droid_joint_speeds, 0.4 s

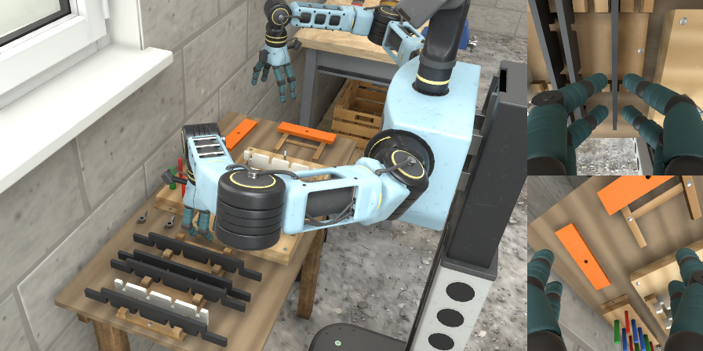R joints 92 66 -85 97 -88 96 61, 483 -341 140, 0 0 -100, -87 50 0, 112, tips 19 -66 131, 19 66 131, -19 66 131, -19 -66 131. L joints 113 56 -120 116 -83 75 -35, 426 220 78, 0 -1 -100, -1 -100 1, 13, tips 18 15 131, 19 -15 131, -19 -15 131, -19 15 131. Torso joints 667. Base. Camera 38 969 836, 27 -76 -59, -93 -36 4

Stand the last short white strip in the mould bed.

[0.00, 0.00, 0.00, 0.00, 0.00, 0.00, 0.00, 0.00, 0.000, 0.000, 0.000, 0.000, 0.000, 0.000, 0.000, 0.000, 0.000, 0.000, 0.000, 0.000, -0.01, 0.44, -0.02, -0.33, -0.07, 0.13, -0.71, 0.88, 0.000, 0.000, 0.000, 0.000, 0.000, 0.000, 0.000, 0.000, 0.000, 0.000, 0.000, 0.000, 0.000, 0.000, 0.000, 0.000]
